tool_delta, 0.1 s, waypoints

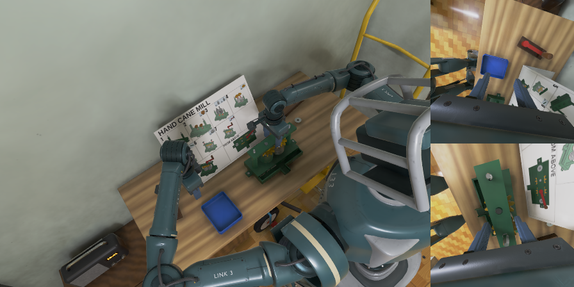R 94 910 629, 0 100 0, -58 0 82, 53. L -183 797 387, 0 100 0, -60 0 80, 52. Base. Camera 1053, -11 82 56, 99 14 0

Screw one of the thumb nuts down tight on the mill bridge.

R497501479501499501500 L500500500500500502500 B500500500
